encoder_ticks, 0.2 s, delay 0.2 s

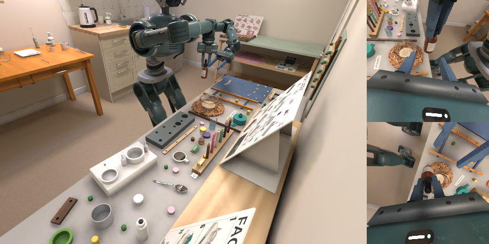R joints 107 17 -91 114 -74 87 152, 323 -1 228, 0 0 -100, 82 57 -1, 22. L joints 94 60 -105 118 -32 47 100, 348 75 205, -22 -85 -47, -96 26 -2, 60. Torso joints 364. Base. Camera 830 -991 605, -44 68 -59, 82 57 4
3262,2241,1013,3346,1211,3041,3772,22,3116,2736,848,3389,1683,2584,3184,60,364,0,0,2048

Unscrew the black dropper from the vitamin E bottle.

3262,2242,1014,3347,1211,3041,3772,0,3116,2736,848,3388,1683,2583,3185,60,364,-2,17,2048
